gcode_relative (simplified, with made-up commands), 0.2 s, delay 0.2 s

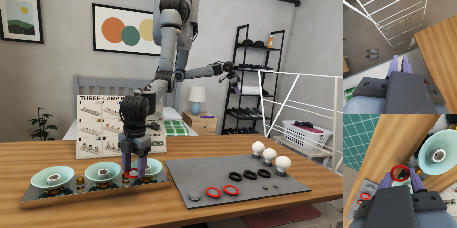R 63 -674 102, 0 0 -100, -97 26 0, 51. L 438 301 271, 48 13 -87, -4 -98 -17, 14. Base. Camera 292 -1194 446, -22 94 -26, 97 24 8

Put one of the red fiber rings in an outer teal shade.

T1 G91 G1 X-52.6 Y-15.4 Z0.6 A0.0 B0.0 C0.0 S41.3
